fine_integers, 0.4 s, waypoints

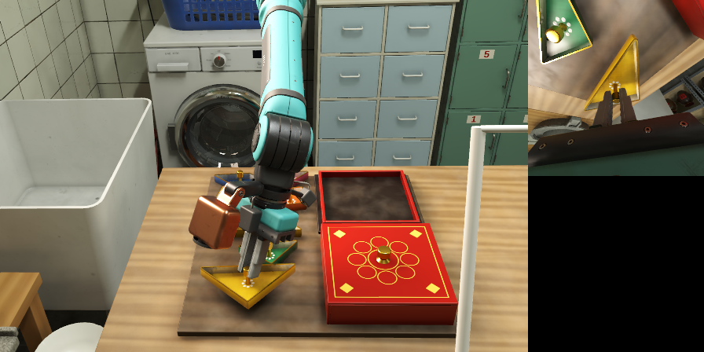R 785 57 77, 34 -21 -92, 55 83 1, 13. Camera 1447 227 705, -82 -17 -54, -18 98 -3
78517,5670,7661,7950,26238,-1545,1282

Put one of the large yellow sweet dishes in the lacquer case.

72675,8059,11225,4114,27023,-766,0
